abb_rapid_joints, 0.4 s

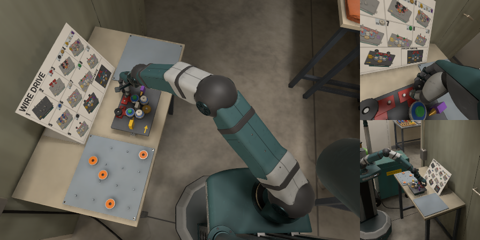R joints -46 56 76 15 27, 524 522 949, -21 17 -96, 90 41 -12, 23, tips 19 27 124, 25 66 125, 6 65 125. Torso joints 728. Base. Camera 12 329 1827, 39 -5 -92, -1 -100 5
MoveAbsJ [-46.0,56.1,75.9,15.4,27.0], vmax, fine, tool0;
g_MoveTo 23.0;
Set_thumb [19.5,27.2,124.1];
Set_index [24.9,65.7,125.5];
Set_middle [6.3,64.7,124.7];
Set_torso [728.4];
Set_base [0.0,0.0,0.0];

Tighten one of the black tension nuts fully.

MoveAbsJ [-45.7,55.8,76.1,15.3,26.9], vmax, fine, tool0;
g_MoveTo 44.5;
Set_thumb [15.7,17.1,124.2];
Set_index [23.6,75.7,125.5];
Set_middle [6.5,77.5,124.8];
